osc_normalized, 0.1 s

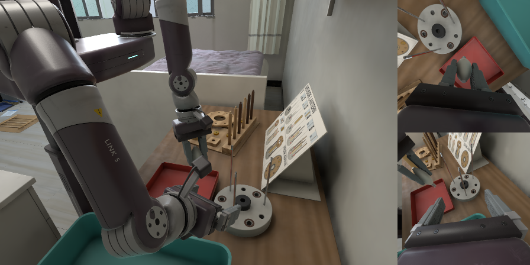R 508 -110 225, 5 82 -57, 100 -7 -1, 94. L 382 29 201, 17 -7 -98, -63 -77 -5, 34. Base. Camera 666 -402 598, -46 72 -52, 86 51 -4

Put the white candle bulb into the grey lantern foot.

[-0.003, 0.002, 0.002, 0.000, 0.000, 0.000, -1.00, 0.054, 0.012, 0.001, -0.002, 0.004, 0.023, 0.38, 0.000, 0.000, 0.000]
